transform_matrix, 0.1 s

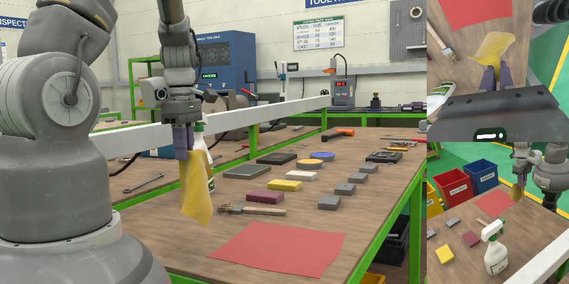R 442 94 1054, 0 0 -100, -100 -5 0, 14. Camera -303 -473 1213, 83 54 -14, 54 -84 -5
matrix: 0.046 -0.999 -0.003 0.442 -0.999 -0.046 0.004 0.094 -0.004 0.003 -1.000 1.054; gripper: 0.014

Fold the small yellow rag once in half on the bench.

matrix: 0.248 -0.969 0.005 0.433 -0.969 -0.248 0.004 0.105 -0.003 -0.006 -1.000 1.045; gripper: 0.007
